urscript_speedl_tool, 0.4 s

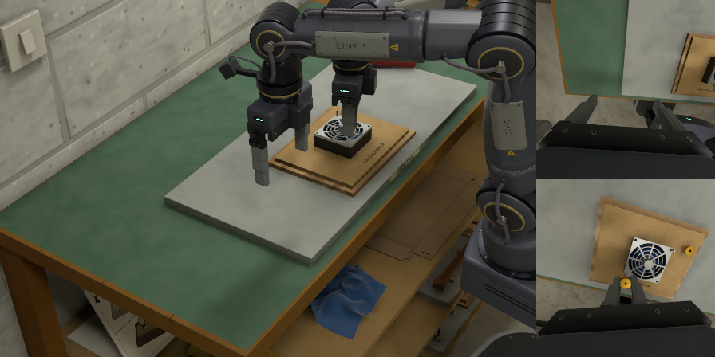R 116 880 1356, 1 100 0, 26 0 97, 18. L -8 796 1133, 0 100 0, 57 0 82, 100. Base. Camera 986, -2 59 81, 100 4 0

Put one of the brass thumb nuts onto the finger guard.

speedl(in_tool([-0.001, 0.001, 0.044, 0.01, 0.02, 0.00]), a=5) # right
rq_move(255) # right
speedl(in_tool([0.000, 0.000, 0.000, 0.00, 0.00, 0.00]), a=5) # left
rq_move(23) # left
set_base([0.000, 0.000, 0.000])
